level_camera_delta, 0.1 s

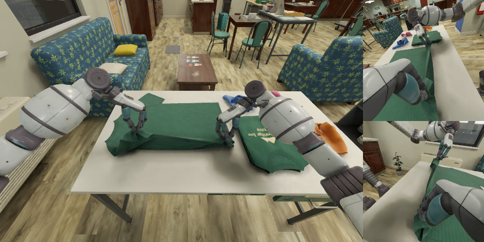R 220 559 441, 1 91 -42, -100 2 2, 0, tips 20 48 152, 33 55 152, 6 63 154. L -205 492 447, 0 94 -33, -93 -12 -35, 0, tips 19 -45 153, 25 -64 155, 6 -60 153. Base. Head 0 45. Camera 1435, 0 71 71, 100 0 0

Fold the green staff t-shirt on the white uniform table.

R501502510493500500500t504523491i496491495m501492496 L501510522494505498500t505475490i503518492m501506496
